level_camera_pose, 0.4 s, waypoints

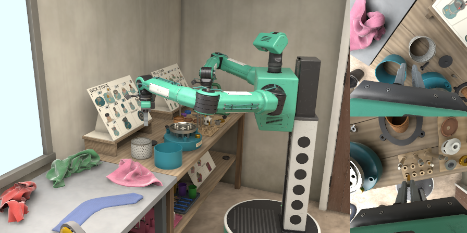R 186 614 2153, 0 100 0, 45 0 89, 9. L -147 588 1769, -1 100 0, -9 0 100, 17. Base. Camera 1570, 0 30 95, 100 0 0
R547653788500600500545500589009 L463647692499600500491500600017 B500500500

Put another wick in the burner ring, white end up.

R521647763500600500545500589000
